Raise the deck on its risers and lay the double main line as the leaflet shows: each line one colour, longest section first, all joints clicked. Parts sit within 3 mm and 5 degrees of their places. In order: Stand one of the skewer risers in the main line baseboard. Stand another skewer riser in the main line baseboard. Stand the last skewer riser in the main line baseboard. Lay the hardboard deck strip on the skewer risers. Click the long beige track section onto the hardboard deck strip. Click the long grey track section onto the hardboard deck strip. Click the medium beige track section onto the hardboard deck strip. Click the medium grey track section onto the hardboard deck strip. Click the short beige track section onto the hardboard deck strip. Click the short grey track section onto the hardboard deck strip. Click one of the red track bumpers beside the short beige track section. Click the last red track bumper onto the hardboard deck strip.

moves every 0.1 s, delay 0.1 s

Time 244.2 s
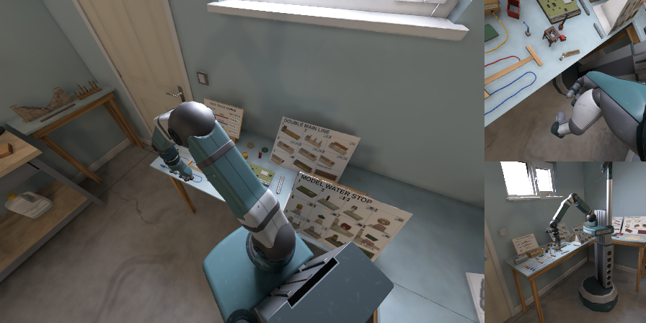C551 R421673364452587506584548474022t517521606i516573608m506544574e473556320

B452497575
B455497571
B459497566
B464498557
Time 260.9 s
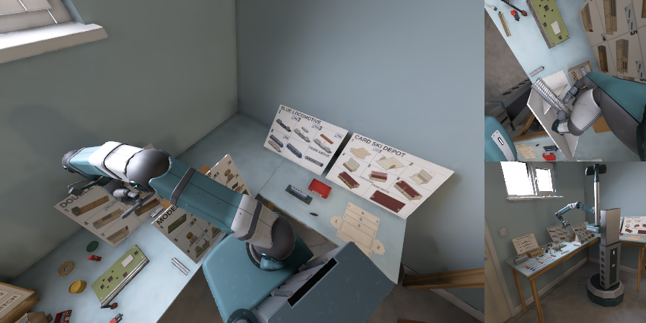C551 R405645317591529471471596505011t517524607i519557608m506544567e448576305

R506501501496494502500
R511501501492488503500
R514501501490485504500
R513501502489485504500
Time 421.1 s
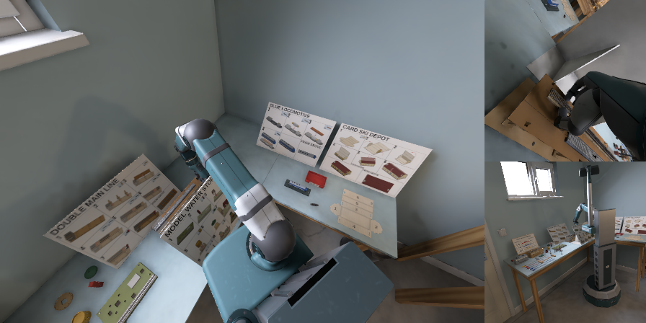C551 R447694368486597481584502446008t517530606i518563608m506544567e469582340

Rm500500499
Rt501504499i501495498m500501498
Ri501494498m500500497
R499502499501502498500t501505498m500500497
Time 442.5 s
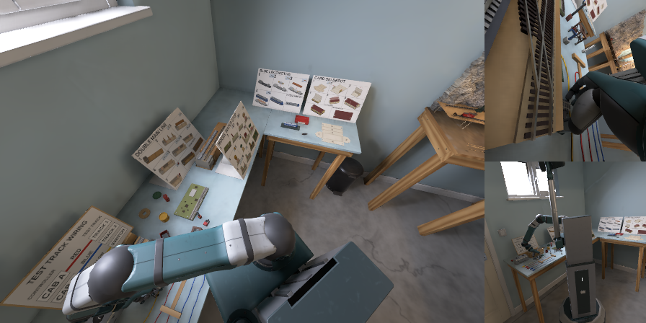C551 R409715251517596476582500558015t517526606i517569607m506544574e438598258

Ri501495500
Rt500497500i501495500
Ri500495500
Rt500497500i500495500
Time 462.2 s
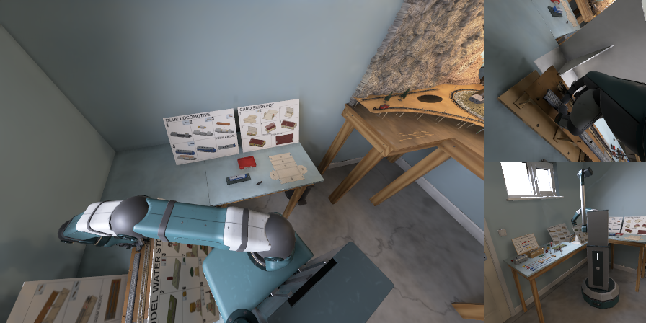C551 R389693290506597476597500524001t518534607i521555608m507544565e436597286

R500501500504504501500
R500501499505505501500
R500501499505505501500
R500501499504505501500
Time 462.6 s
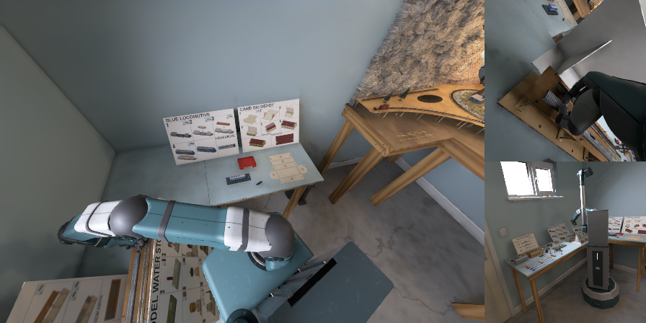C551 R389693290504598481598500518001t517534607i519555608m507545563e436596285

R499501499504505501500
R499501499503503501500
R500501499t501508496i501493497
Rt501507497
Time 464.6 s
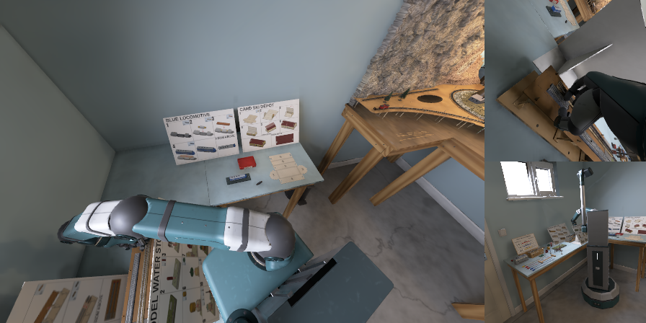C551 R390693290507597476597499524009t517530606i519564607m506544570e436596286

R500501501496496499500i498503501
hold
Rt500501500i499499502
hold
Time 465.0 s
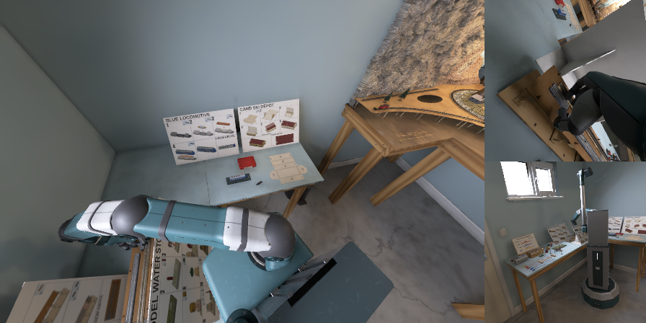C551 R390692290509595471596500529010t517530606i517566607m506543574e436597286

R501503500i499498502
R500505500
hold
Ri499500502
hold
Ri499499502
Rt500504500i500496501
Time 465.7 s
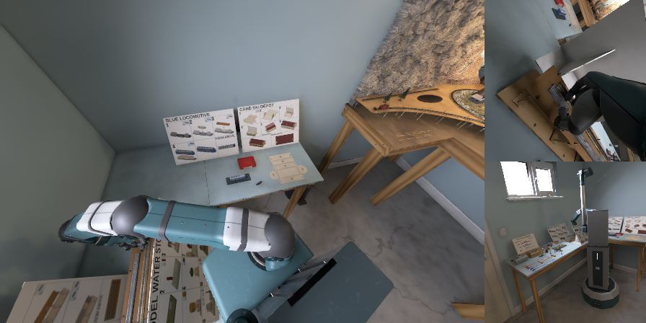C551 R390693290509595472596499529008t517530606i518564607m506543574e435598286

hold
Rt500504500
Ri500497501
Rt500502500
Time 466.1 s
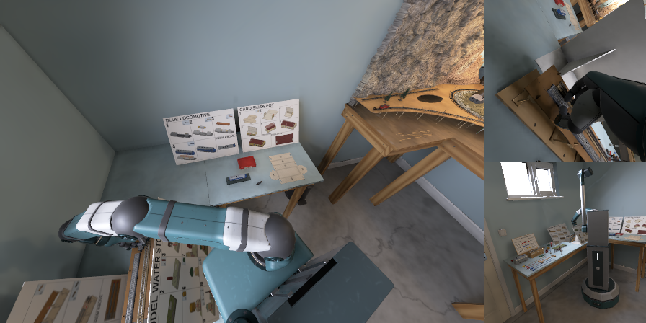C551 R390693290509595472596499529003t517534606i518561607m506543574e435598286

Ri500497502
Rt500496500
Rt500496500i500498502
Ri500497501
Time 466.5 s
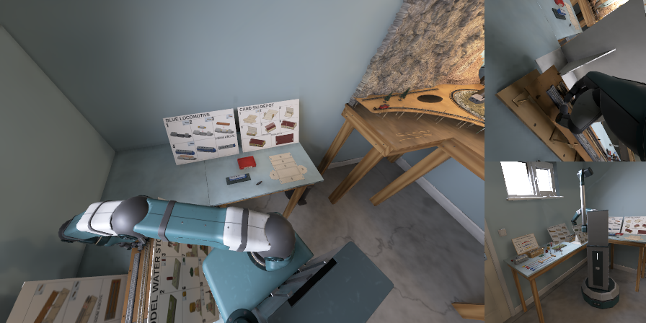C551 R390693290509595472596500529001t517534606i519558607m506543574e435598286

hold
Ri500497502
Ri500498502
Ri500498502
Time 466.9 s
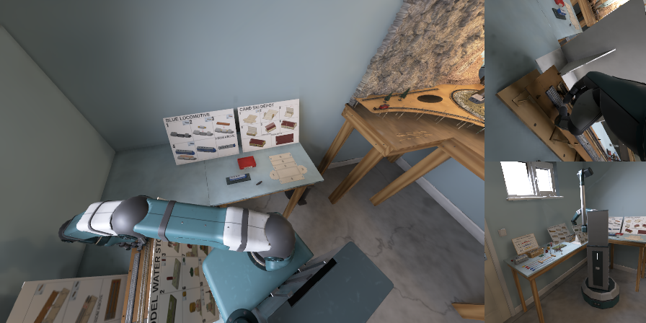C551 R390693290509595472596500529002t517532606i519555606m506543574e435597286

Ri500498502
Ri499502502
Rt501503499i500501501m500500499
Rt501506498i500499500m500500497
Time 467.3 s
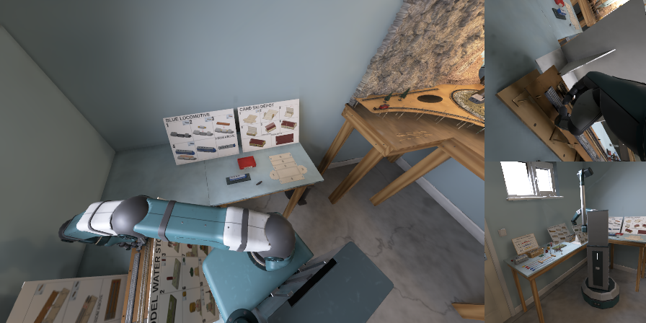C551 R390693290509595472596500529001t517532606i519553606m506543574e435597286

Rt501507497i501497499
R500503501t500504498i500498500m500500497
Rt500502499i500499501m500500497
Rt500501500i500500502m500500497
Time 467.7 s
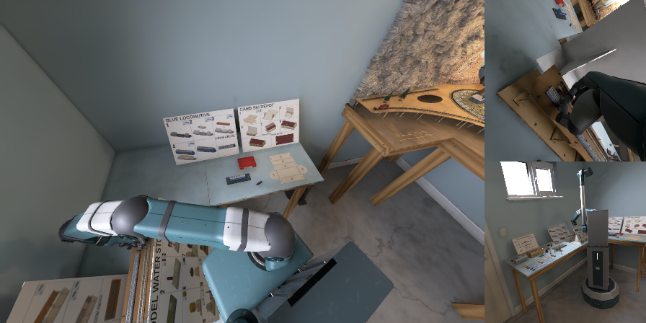C551 R390693290509595471596500529000t518536605i520551604m506543570e436598286

Ri500500502m500500497
Rt500502500i500500502
hold
Ri500499501
Rt500503499
hold
R500502501m500500501
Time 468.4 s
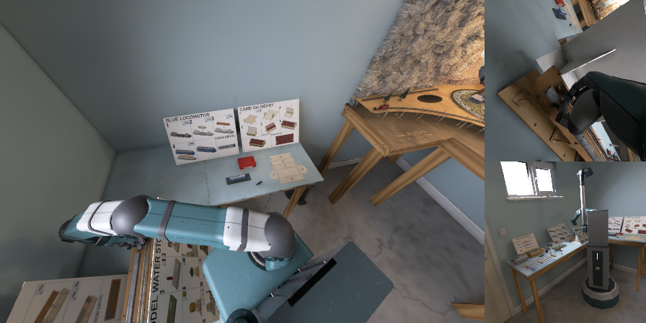C551 R390693290509595472596500529000t518536605i520550605m506543567e436597286

R500499501t499500500i499504502m500500502
R500497501t499496502i498510502m500500505
R500496500t500494501i498513502m500500505
R500496501501501500500m500500505
R500497502502503501500m500500502
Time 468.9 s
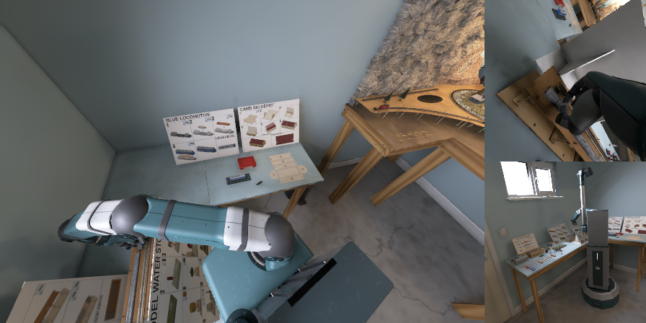C551 R390692290509595472596500529004t517532607i518561608m506543572e436596286

R499499503503504501500m500500501
hold
hold
hold
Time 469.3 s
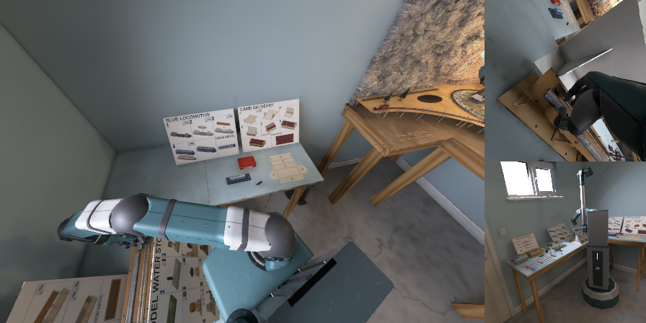C551 R390691291507596474597500525007t518531606i518563608m506543574e436596286

R501502499
R501504499500500501500
R501505500
R501504500
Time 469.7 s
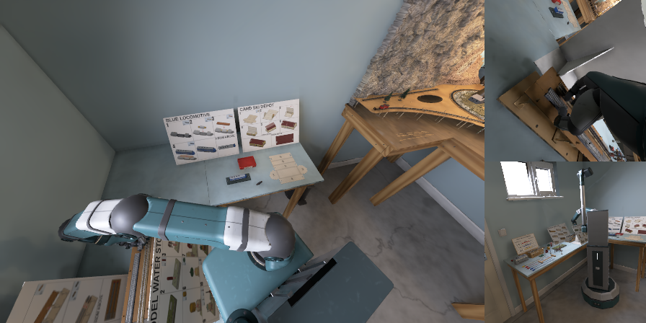C551 R390693290506596474597500525007t518531606i518564608m506543574e436596286

R500504500
hold
R500502500
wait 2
Rt500505500i500495500
hold
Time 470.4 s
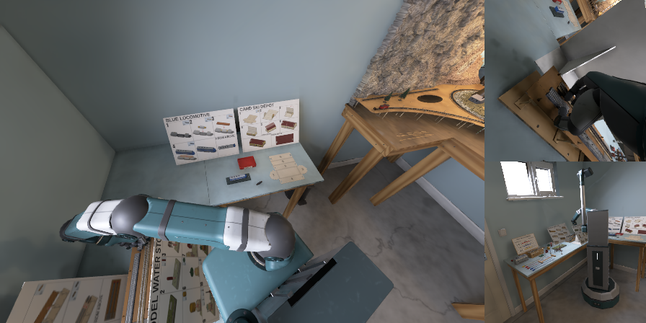C551 R390693290506596474597500525007t518531606i518563607m506543574e436596286

hold
Rt500498500i500500499
Rt500500499i500498499m500500499
Rm500500497
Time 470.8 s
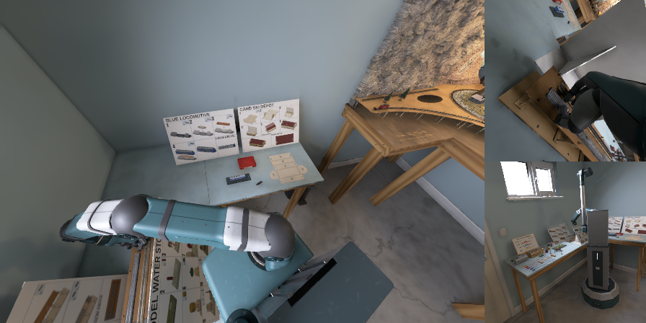C551 R390693290506596474597500525002t518534606i518560607m506543574e436596286

Rt500502499i500497499
R500501500500500500500t501503499i501496499m500500497
Ri501496499m500500497
Rt500503499i500496499m500500497
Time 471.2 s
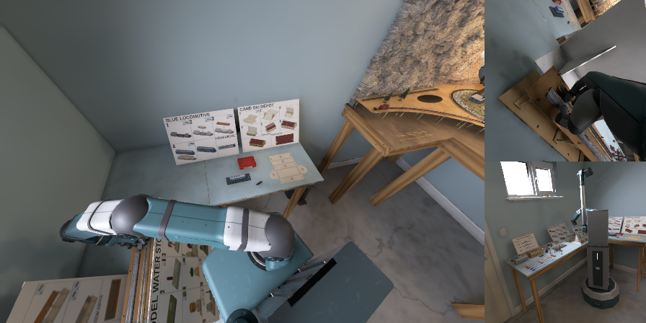C551 R390693290507596475597500525000t518536605i519558607m506543570e436596286

R500500500t500504499i501496499m500500497
Rt500504498m500500497
Ri501495498m500500497
Rt500505498m500500497
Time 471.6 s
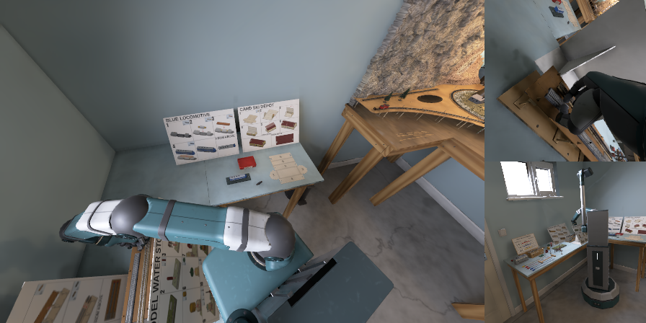C551 R390693290507596475597500525000t518536606i519558607m506543566e436596286

hold
Rm500501498
R500501500501501500500
R500502500
R499502499503503501500
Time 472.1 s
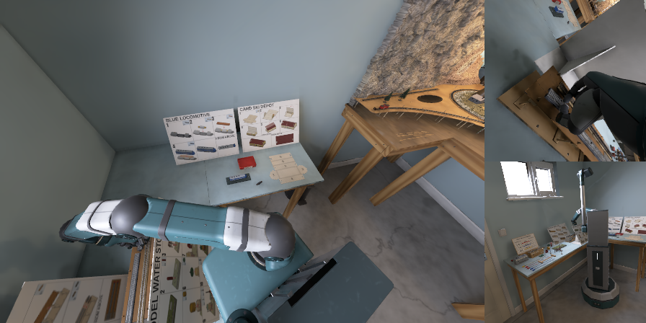C551 R390693290506597475597500524000t518536606i519558607m506544563e436596286

R498502499504505501500
R498502499505505501500
R498502498505505501500
R498502498504505501500
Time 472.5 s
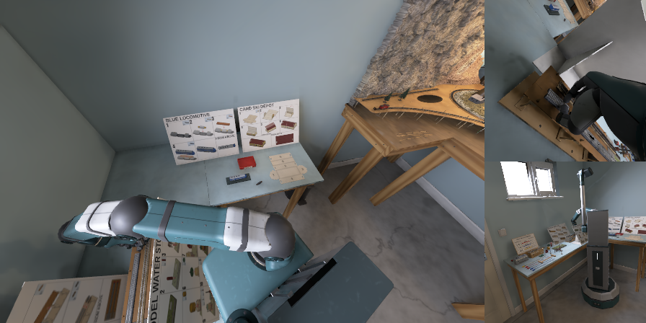C551 R389693290504598480598500519000t518536606i519558607m506544563e436596286

R499502499503503501500
R499502500502502500500
hold
R500502500500500500500
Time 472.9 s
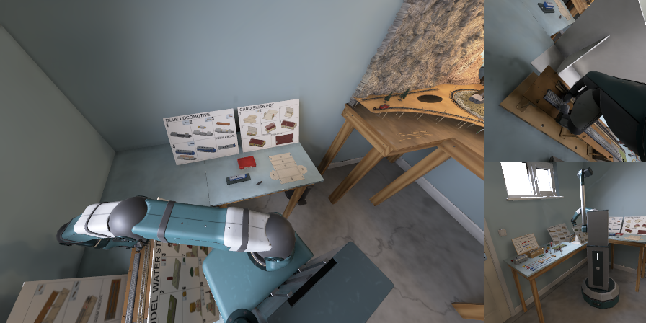C551 R388693290502599484599500514000t517536606i519558607m506544563e436596285

hold
hold
R500502499501501500500
R500502498
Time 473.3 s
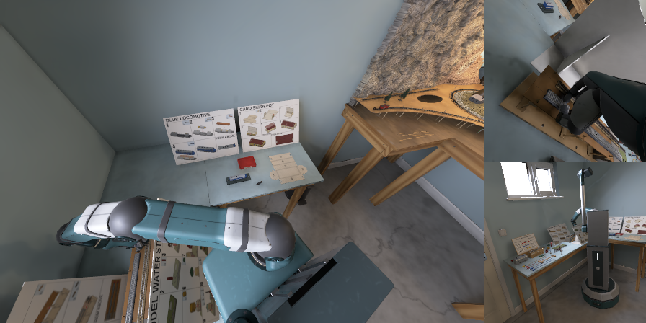C551 R389693290502599484599500514000t518536606i519558607m506544563e436596285

R501502497
R501502497
R501502498501500500500
R501502497
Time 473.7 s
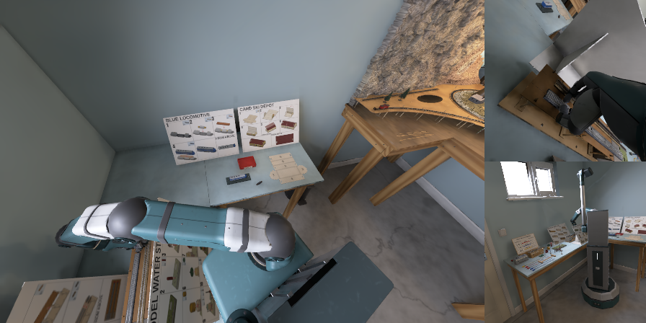C551 R389693289502599485599500513000t518536606i519558607m506544563e436595284

R501502497
R501502497
hold
hold
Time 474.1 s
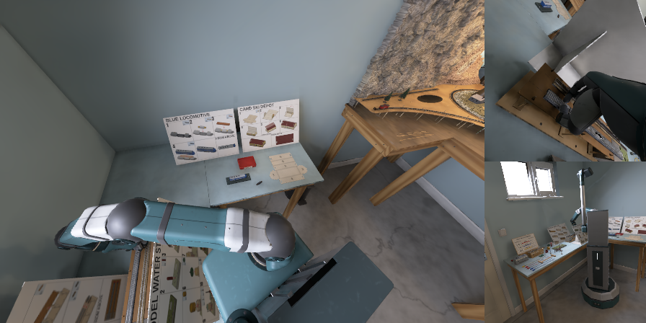C551 R389693287502599486599500513000t518536606i519558607m506544563e436595283

R500502499501500500500t502507496i501495499m500501500
R501502498501501500500t502511494i501491497
R501502497t502512493i502490496
R501503496501500500500
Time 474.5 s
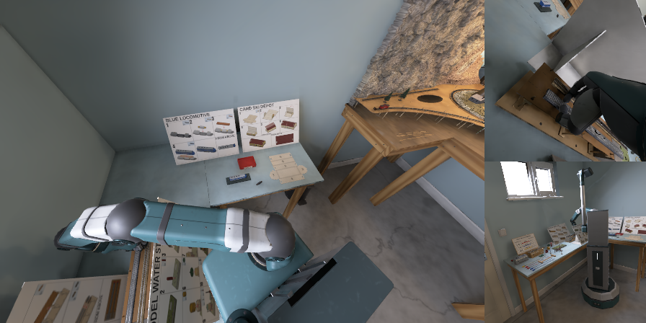C551 R389693287502599487599500512000t518536606i519557607m506545563e436595283

R501503495
R502503495
hold
hold
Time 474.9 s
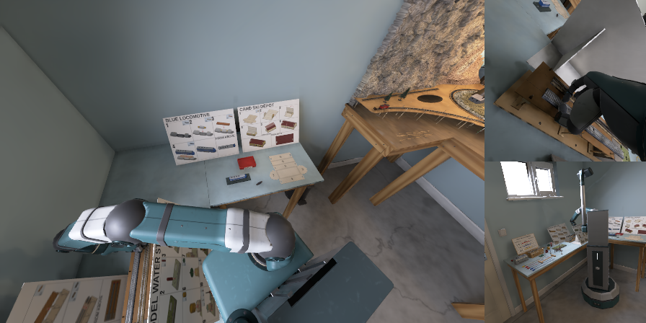C551 R389693286501599488599500512000t520536606i521557607m506545563e436594282

hold
R501503499t499507497i499495498
R500503502t500500501i500499500
Rt500497500i500502500
